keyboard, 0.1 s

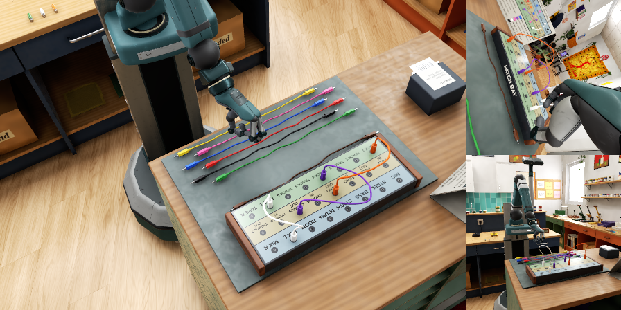R -41 968 734, -6 93 -35, 81 -16 -57, 12, tips 18 28 106, 17 66 108, 6 43 74. Base. Camera 1147, -6 81 58, 100 7 0

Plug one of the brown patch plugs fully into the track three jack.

> a16 f7 s8 i3 e6 l3
